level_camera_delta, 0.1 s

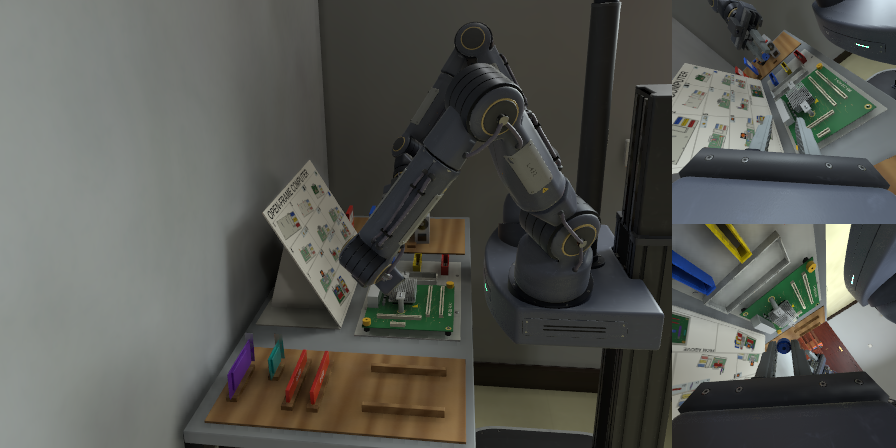R 134 533 1404, -15 61 -78, 79 -40 -46, 20. L 63 526 1145, 16 48 86, 64 62 -46, 33. Base. Camera 679, -2 35 94, 100 5 0

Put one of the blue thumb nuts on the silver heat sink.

R497499482480518477494 L512501532509487469500
